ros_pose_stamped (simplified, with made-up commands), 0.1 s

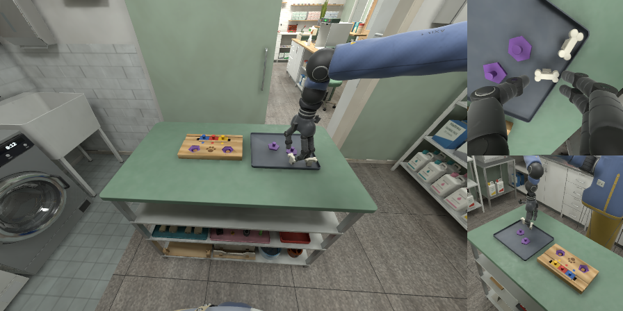R 717 -245 81, 0 0 -100, -90 -43 0, 59, tips 0 -41 177, 15 40 178, -15 40 178. Base. Camera 140 -1 557, 74 4 -67, 6 -100 0
pose: {position: {x: 0.7168, y: -0.2446, z: 0.0806}, orientation: {x: -0.846, y: 0.533, z: 0.001, w: 0.001}}
gripper: {position: 0.0587}
thumb: {thumb_x: 0.0000, thumb_y: -0.0414, thumb_z: 0.1766}
index: {index_x: 0.0152, index_y: 0.0397, index_z: 0.1779}
middle: {middle_x: -0.0152, middle_y: 0.0398, middle_z: 0.1778}
base: {forward: 0.0000, left: 0.0000, turn_left: 0.000}

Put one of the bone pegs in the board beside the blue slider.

pose: {position: {x: 0.7152, y: -0.2452, z: 0.0727}, orientation: {x: -0.842, y: 0.539, z: 0.002, w: 0.001}}
gripper: {position: 0.0598}
thumb: {thumb_x: 0.0000, thumb_y: -0.0420, thumb_z: 0.1767}
index: {index_x: 0.0152, index_y: 0.0402, index_z: 0.1778}
middle: {middle_x: -0.0152, middle_y: 0.0403, middle_z: 0.1777}
